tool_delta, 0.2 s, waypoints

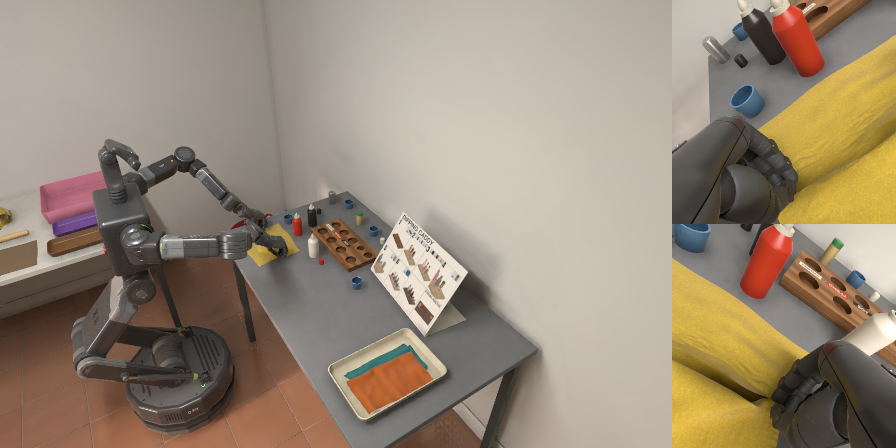R -303 1267 1544, -2 99 10, 86 -4 51, 0, tips 16 44 121, 21 59 124, 4 58 124, -13 56 121, -28 58 109. L -407 1267 1728, 8 99 -7, -89 4 -46, 0, tips 15 -46 121, 21 -55 125, 5 -54 124, -13 -51 121, -27 -53 110. Base. Camera 1281, -1 58 81, 100 2 0

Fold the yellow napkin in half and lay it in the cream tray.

R499500503500500500500t500508497i500494498m501498500r500501500l500500500 L500503494499500500501t501495498i500506498m500503499r500500500l500500500 B500500500
